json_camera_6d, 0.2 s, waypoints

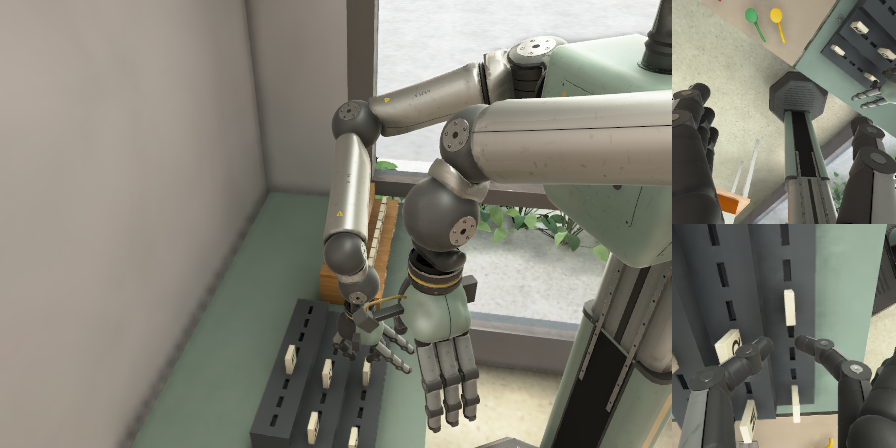R 53 280 1150, 5 74 68, 98 9 -17, 20, tips 0 -20 144, 23 102 129, 0 18 146, -23 99 132. L 112 179 685, 3 81 58, -31 -54 78, 126, tips 0 76 145, 23 -74 147, 0 -74 147, -23 -74 147. Base. Camera 1796, -2 -81 -58
{"right": {"position": [0.053, 0.280, 1.150], "rotation": [0.189, -0.671, 0.717, 0.981, 0.093, -0.173], "gripper": 0.020, "thumb": [0.000, -0.020, 0.144], "index": [0.023, 0.102, 0.129], "middle": [0.000, 0.018, 0.146], "ring": [-0.023, 0.099, 0.132]}, "left": {"position": [0.112, 0.179, 0.685], "rotation": [-0.951, 0.199, -0.236, -0.307, -0.544, 0.781], "gripper": 0.126, "thumb": [0.000, 0.076, 0.145], "index": [0.023, -0.074, 0.147], "middle": [0.000, -0.074, 0.147], "ring": [-0.023, -0.074, 0.147]}, "base": [0.000, 0.000, 0.000]}

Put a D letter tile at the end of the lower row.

{"right": {"position": [0.046, 0.315, 1.107], "rotation": [0.190, -0.672, 0.716, 0.981, 0.095, -0.170], "gripper": 0.020, "thumb": [0.000, -0.020, 0.144], "index": [0.023, 0.102, 0.129], "middle": [0.000, 0.017, 0.146], "ring": [-0.023, 0.103, 0.128]}, "left": {"position": [0.113, 0.179, 0.685], "rotation": [-0.951, 0.198, -0.236, -0.307, -0.545, 0.780], "gripper": 0.126, "thumb": [0.000, 0.076, 0.145], "index": [0.023, -0.074, 0.147], "middle": [0.000, -0.074, 0.147], "ring": [-0.023, -0.074, 0.147]}, "base": [0.000, 0.000, 0.000]}
